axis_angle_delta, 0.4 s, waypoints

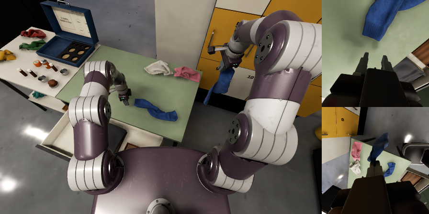R 513 -293 521, 25 -5 -97, -96 -14 -24, 4. L 533 230 197, 1 0 -100, -99 -10 -1, 40. Base. Head 0 60. Camera 11 0 1024, 50 0 -87, 0 -100 0

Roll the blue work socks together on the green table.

right position: 0.0 0.0 0.0; rotation: 0.33 -0.94 0.13 0.1; gripper: 0.0
left position: 0.6 -4.5 -2.3; rotation: 0.01 -0.02 -1.00 15.3
base: 0.0 0.0 0.0
